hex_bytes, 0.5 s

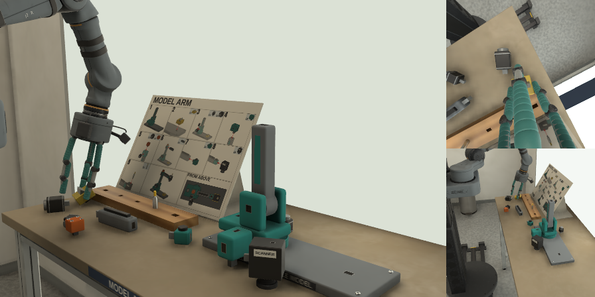R -381 336 1206, -25 96 -13, -83 -14 54, 56. Base. Camera 373, 0 19 98, 100 1 0

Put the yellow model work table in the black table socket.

8AF874502800800800948800800800
